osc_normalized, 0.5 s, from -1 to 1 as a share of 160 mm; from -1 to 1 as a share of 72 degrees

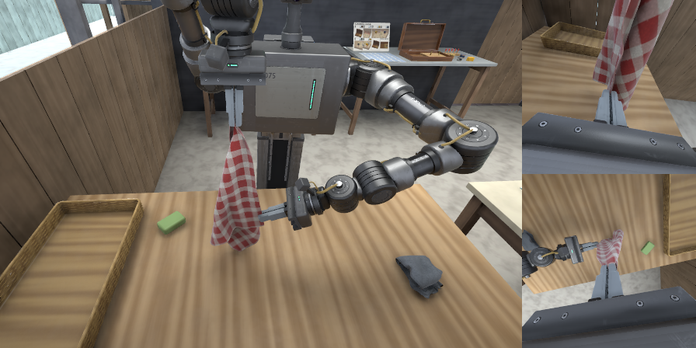R 498 -130 457, 0 0 -100, 9 -100 0, 2. L 488 -65 176, 0 -91 -42, -100 -1 0, 2. Base. Camera 966 -69 683, -79 -1 -61, -4 100 3

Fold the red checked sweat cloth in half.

[0.000, 0.000, 0.000, 0.000, 0.000, 0.000, 1.00, 0.010, -0.001, 0.002, 0.000, 0.000, 0.000, 0.71, 0.000, 0.000, 0.000]
